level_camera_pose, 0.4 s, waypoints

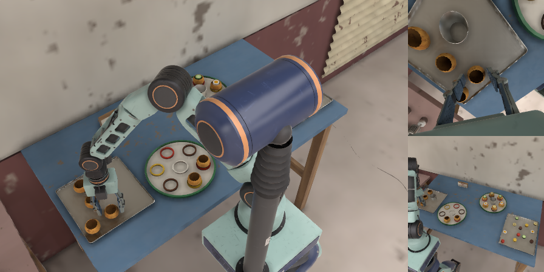R -334 1172 719, 0 100 0, 99 0 16, 62. Base. Camera 1217, -1 75 67, 100 1 0
R416793430500600500599500516062 B500500500

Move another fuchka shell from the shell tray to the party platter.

R417795430500600500599500516062
